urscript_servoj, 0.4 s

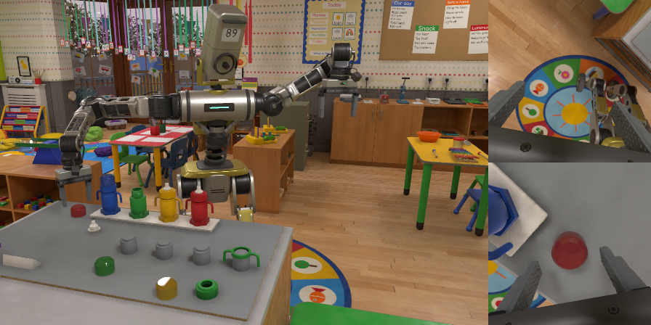R joints 94 119 -112 112 -99 74 -35, 195 -535 65, 0 0 -100, 50 -86 0, 76. L joints -1 118 20 105 123 -99 23, 337 386 371, 0 0 -100, 0 -100 0, 110. Torso joints 420. Base. Camera 1593 -222 571, -94 20 -27, 21 98 0
servoj([1.6371, 2.0777, -1.9557, 1.9620, -1.7307, 1.2829, -0.6134]) # right
rq_move(79) # right
servoj([-0.0128, 2.0671, 0.3556, 1.8281, 2.1444, -1.7347, 0.4003]) # left
rq_move(0) # left
set_torso([0.420])
set_base([0.000, 0.000, 0.0000])

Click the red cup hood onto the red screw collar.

servoj([1.6496, 2.0310, -2.0963, 1.9140, -1.7705, 1.1575, -0.5925]) # right
set_base([0.000, 0.000, 0.0001])
